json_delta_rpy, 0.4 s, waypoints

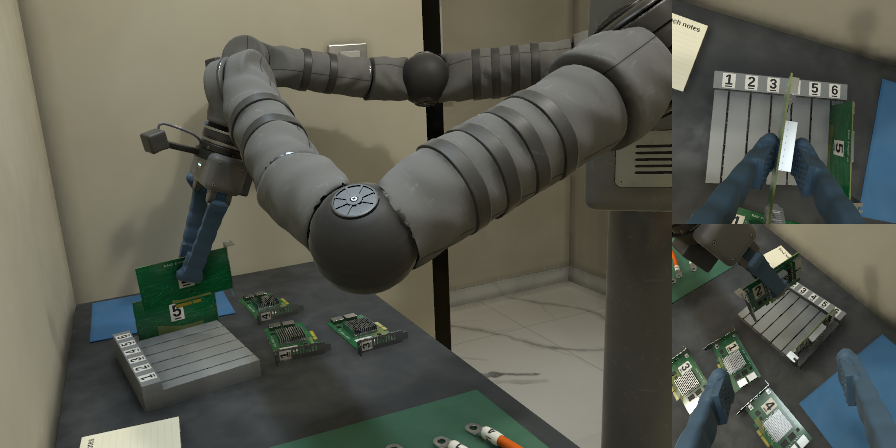R 636 172 230, -15 67 -72, 97 24 2, 93. L 584 357 140, 31 23 -92, 75 -66 9, 11. Camera 74 975 376, 41 -88 -24, -91 -40 -8

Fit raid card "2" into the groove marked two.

{"right": {"position": {"x": 0.0, "y": -0.1, "z": 0.1}}, "left": {"position": {"x": -26.0, "y": 15.6, "z": -48.8}, "rotation": {"roll": 5.0, "pitch": 2.2, "yaw": 5.2}, "grip": 0.00}}
